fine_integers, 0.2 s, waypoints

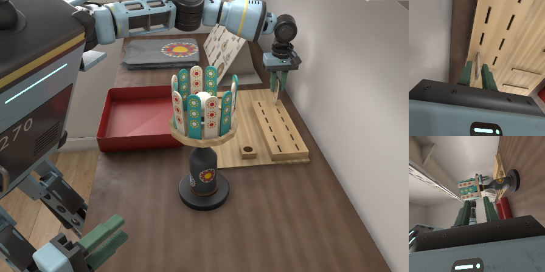R 434 -175 230, 28 96 -1, 0 -1 -100, 30. L 552 622 103, 0 0 -100, -88 -47 0, 22. Base. Camera 697 -452 695, -29 74 -61, 93 36 -1
43415,-17460,23038,-15681,2201,-2276,2986,55191,62158,10280,-26887,16217,-49,2231,0,0,0

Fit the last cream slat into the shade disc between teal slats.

43390,-17465,22945,-15681,2210,-2262,2986,55113,62175,9891,-26880,16227,-35,2231,-3,-7,1
